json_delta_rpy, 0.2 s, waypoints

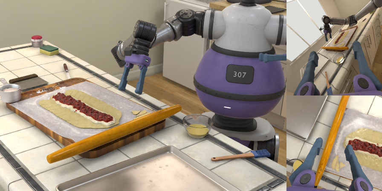R 605 -372 185, 48 -11 -87, -47 -87 -15, 66. L 425 79 283, 13 -99 -7, -95 -10 -29, 100. Camera 2016 -8 797, -89 -20 -40, -23 97 2

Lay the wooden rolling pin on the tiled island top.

{"right": {"position": {"x": 32.5, "y": 0.1, "z": -32.4}, "rotation": {"roll": -1.2, "pitch": 7.1, "yaw": -3.1}}, "left": {"position": {"x": 0.0, "y": 0.1, "z": -0.1}, "rotation": {"roll": 0.0, "pitch": 0.0, "yaw": -0.1}}}
